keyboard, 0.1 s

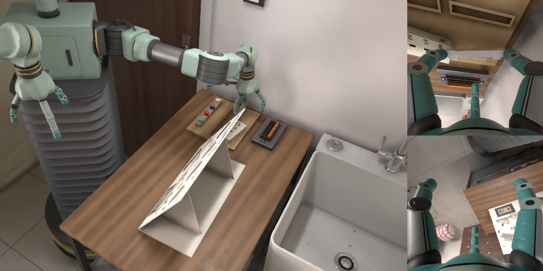R -405 678 746, 0 100 0, 99 0 13, 142, tips 0 -82 147, 71 41 147, -71 41 147. L 238 929 1131, 17 98 -7, -16 10 98, 102, tips 0 64 146, 54 -32 146, -44 -25 147. Base. Camera 1853, 4 70 72, 100 -6 0

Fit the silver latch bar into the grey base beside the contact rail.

L> d4 r1 s16 k1 e2 l1 x15
